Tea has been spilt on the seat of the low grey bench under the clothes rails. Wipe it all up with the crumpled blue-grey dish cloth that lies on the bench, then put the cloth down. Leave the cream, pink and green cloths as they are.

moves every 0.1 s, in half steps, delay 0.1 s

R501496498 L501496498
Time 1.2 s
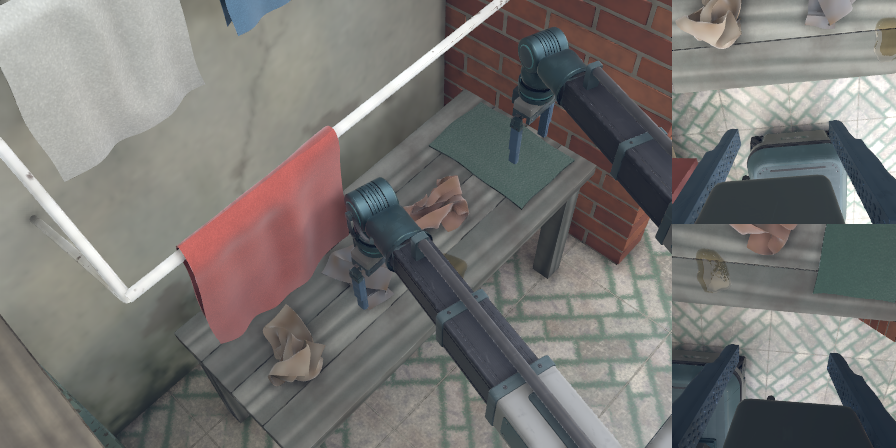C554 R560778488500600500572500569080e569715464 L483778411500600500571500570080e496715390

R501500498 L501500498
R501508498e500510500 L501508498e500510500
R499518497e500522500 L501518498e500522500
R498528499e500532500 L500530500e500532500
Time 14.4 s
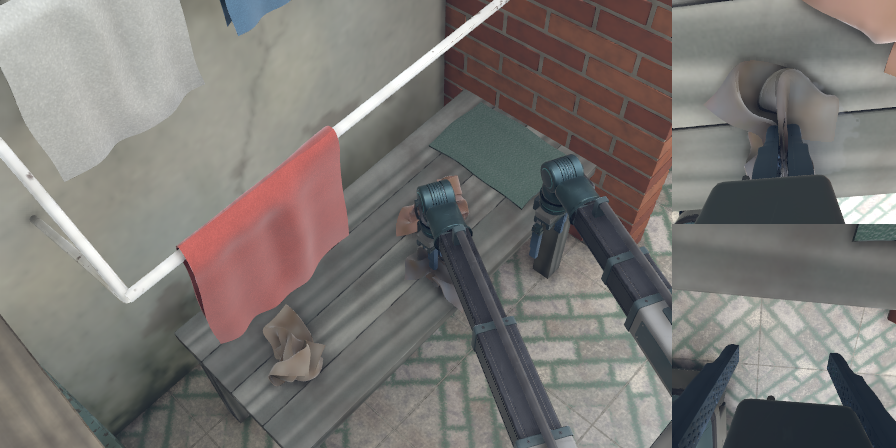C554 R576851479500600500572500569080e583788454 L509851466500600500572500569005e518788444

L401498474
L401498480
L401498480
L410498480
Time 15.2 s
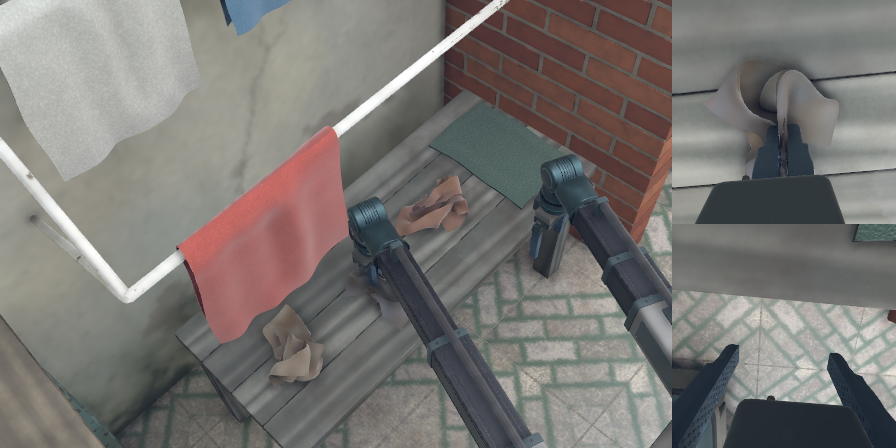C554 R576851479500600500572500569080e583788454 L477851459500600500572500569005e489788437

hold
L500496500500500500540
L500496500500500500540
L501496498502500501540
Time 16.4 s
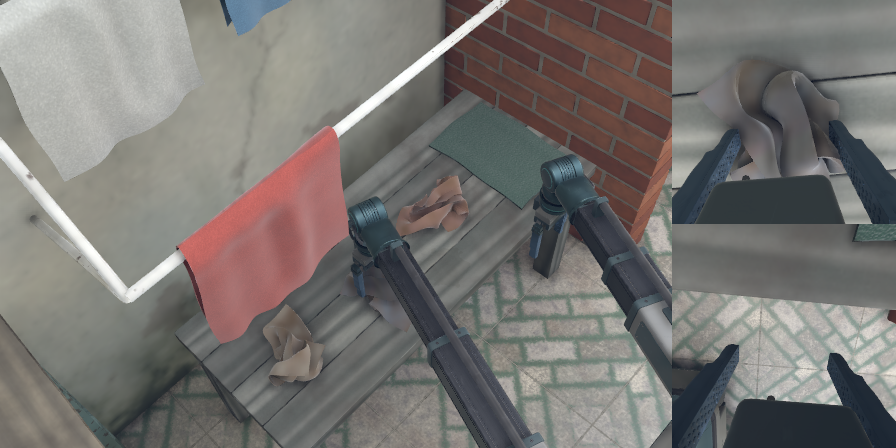C554 R576851479500600500572500569080e583788454 L477851459500600500572500569080e489788437

hold
hold
hold
R500494500 L501494498
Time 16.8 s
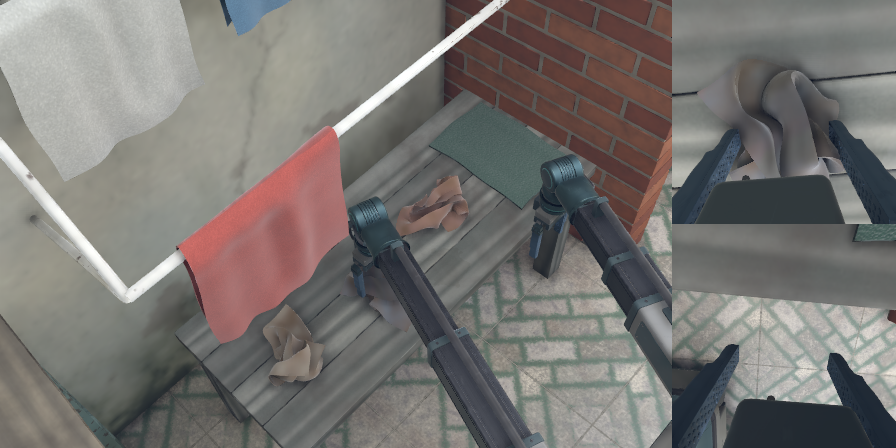C554 R576851479500600500572500569080e583788454 L477851459500600500572500569080e489788437

R500484500e497486501 L501484498e500486500
R501468498e498472499 L500468500e500472500
R499454497e498462499 L500454500e500462500
R499442497e498456499 L499442497e500456500
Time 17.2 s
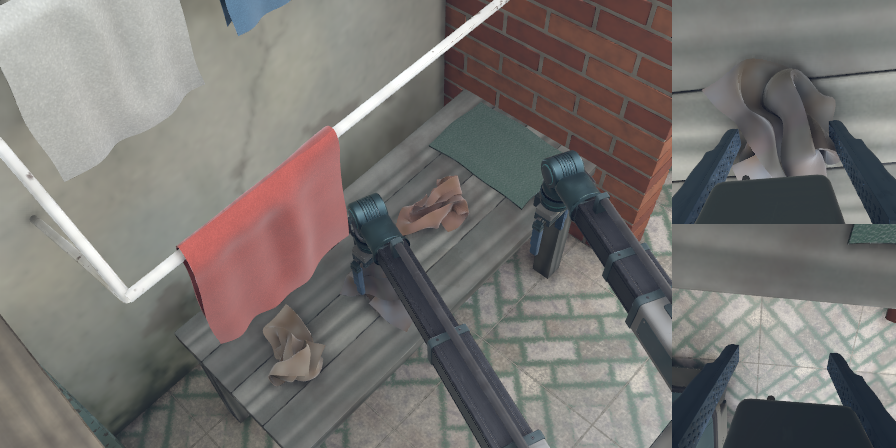C554 R576845479500600500572500569080e583782454 L477845459500600500572500569080e489782437

R500438500e498456499 L499438497e500456500
R500438500e497458501 L500438500e500458500
R501442498e498458499 L500442500e500458500
R501440498e498458499 L501440498e500458500
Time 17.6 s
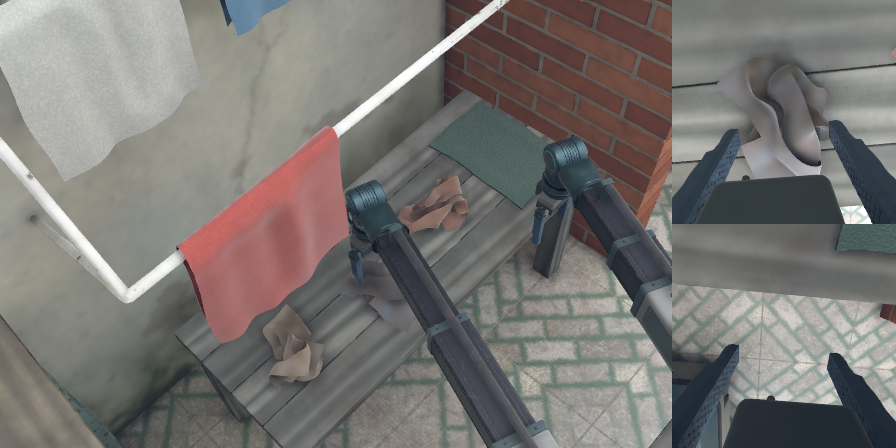C554 R576836479500600500572500569080e583775454 L477836459500600500572500569080e489775437

R501440498e498458499 L501440498e500458500
R501440498e497458501 L501440498e500458500
R501442498e497458501 L501442498e500458500
R500448500e497458501 L499448497e500458500
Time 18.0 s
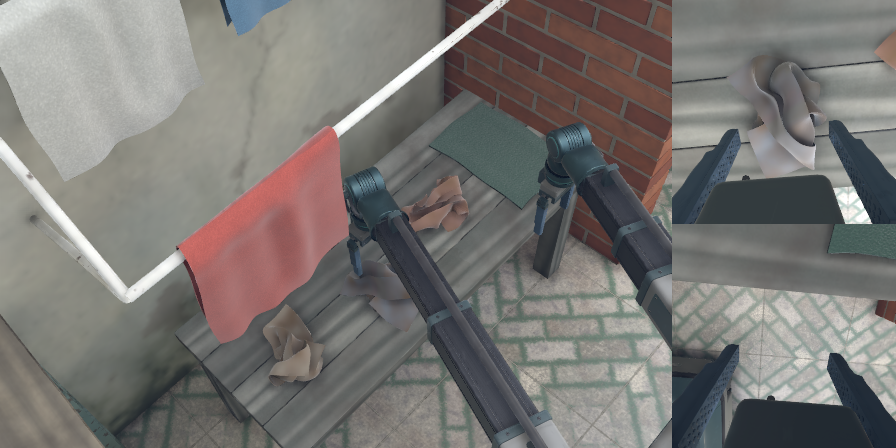C554 R576826479500600500572500569080e583765454 L478826459500600500572500569080e489765437

R500462500e497466501 L498462499e500466500
hold
hold
L501498498
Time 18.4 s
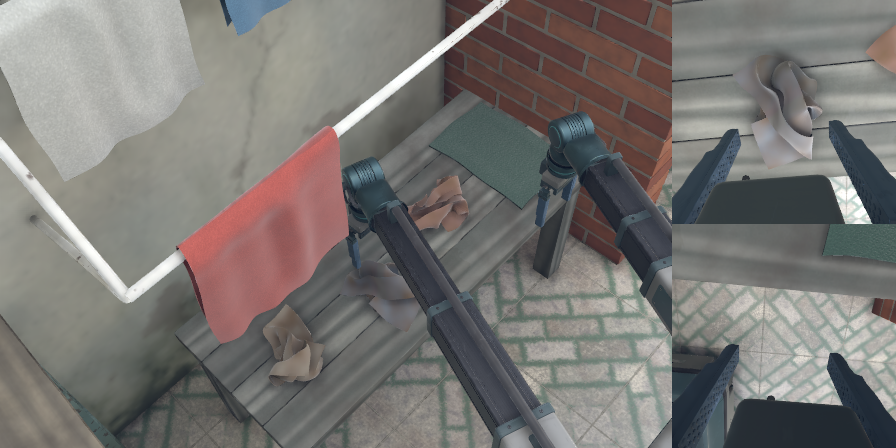C554 R576821479500600500572500569080e583758454 L477821459500600500572500569080e489758437

hold
hold
hold
hold
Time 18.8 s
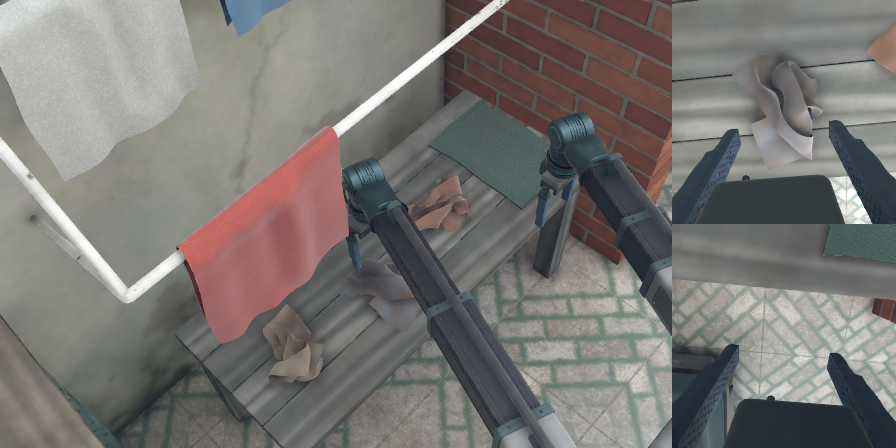C554 R576821479500600500572500569080e583758454 L477821459500600500572500569080e489758437

hold
hold
hold
hold
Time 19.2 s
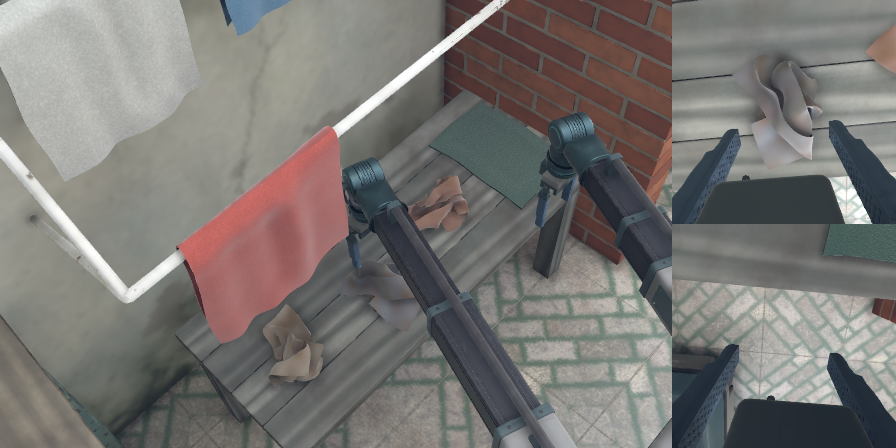C554 R576821479500600500572500569080e583758454 L477821459500600500572500569080e489758437

hold
hold
hold
hold
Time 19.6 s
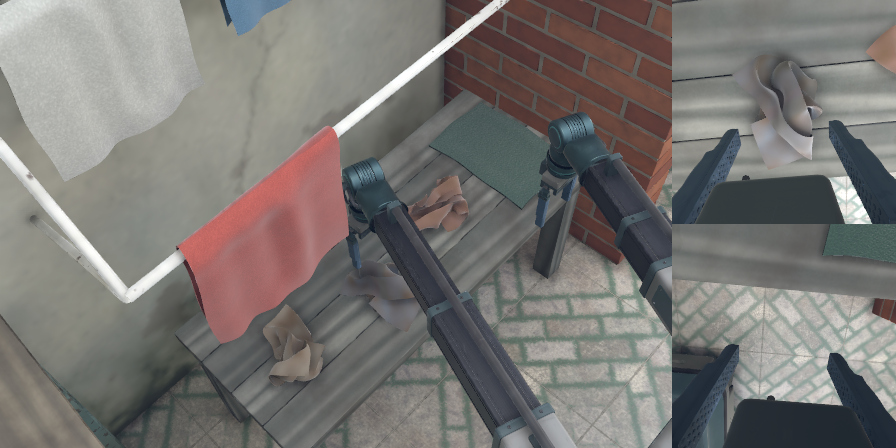C554 R576821479500600500572500569080e583758454 L477821459500600500572500569080e489758437

done
